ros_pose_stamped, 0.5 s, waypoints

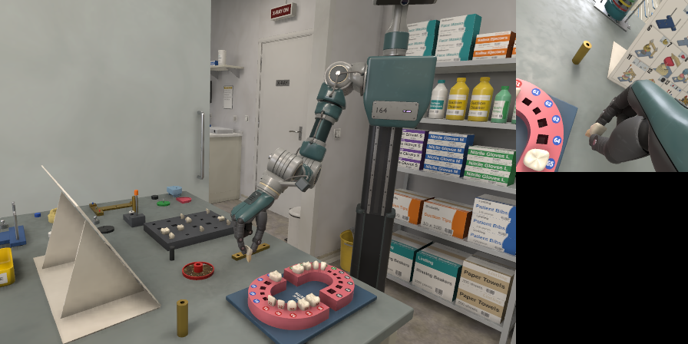R 571 -279 113, 1 1 -100, 78 -63 0, 2, tips 15 35 124, 16 60 125, 7 45 62, -10 43 56, -22 42 51. Base. Camera 1257 -6 459, -92 -34 -21, -36 93 4
pose: {position: {x: 0.5708, y: -0.2790, z: 0.1128}, orientation: {x: -0.903, y: -0.430, z: -0.007, w: 0.004}}
gripper: {position: 0.0021}
thumb: {thumb_x: 0.0149, thumb_y: 0.0353, thumb_z: 0.1244}
index: {index_x: 0.0156, index_y: 0.0598, index_z: 0.1255}
middle: {middle_x: 0.0069, middle_y: 0.0450, middle_z: 0.0624}
ring: {ring_x: -0.0101, ring_y: 0.0433, ring_z: 0.0557}
little: {little_x: -0.0219, little_y: 0.0422, little_z: 0.0508}
base: {forward: 0.0000, left: 0.0000, turn_left: 0.000}

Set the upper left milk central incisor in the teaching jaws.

pose: {position: {x: 0.6437, y: -0.2058, z: 0.1105}, orientation: {x: -0.912, y: -0.410, z: -0.009, w: 0.004}}
gripper: {position: 0.0005}
thumb: {thumb_x: 0.0158, thumb_y: 0.0444, thumb_z: 0.1216}
index: {index_x: 0.0167, index_y: 0.0513, index_z: 0.1230}
middle: {middle_x: 0.0068, middle_y: 0.0445, middle_z: 0.0630}
ring: {ring_x: -0.0102, ring_y: 0.0435, ring_z: 0.0555}
little: {little_x: -0.0215, little_y: 0.0422, little_z: 0.0507}
base: {forward: 0.0000, left: 0.0001, turn_left: 0.000}
